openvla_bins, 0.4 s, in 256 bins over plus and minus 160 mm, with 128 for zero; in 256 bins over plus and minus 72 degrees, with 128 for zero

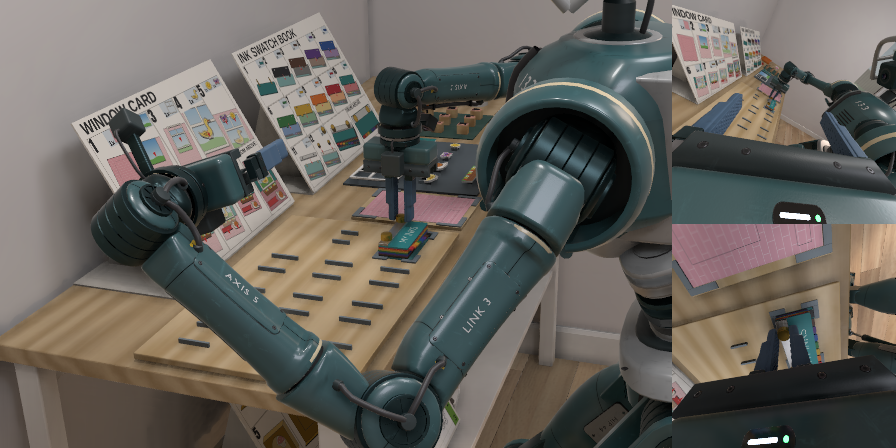R 107 -19 1634, 4 93 37, 92 11 -39, 16. L -116 -63 1082, 31 -30 90, 89 -24 -39, 110. Base. Camera 652, -5 -93 -37

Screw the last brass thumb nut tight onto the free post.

128 128 128 128 123 126 60 128 128 128 128 128 128 255 128 128 128
